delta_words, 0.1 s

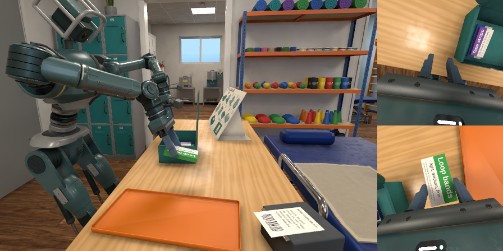R -43 257 690, 44 90 -6, -14 0 -99, 58. L -97 245 1175, 26 97 -2, -8 0 -100, 30. Base. Camera 386, 0 25 97, 100 1 0

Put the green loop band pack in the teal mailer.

R left 16 up 1 away 55 ccw 1 close 3 L right 0 B500500500
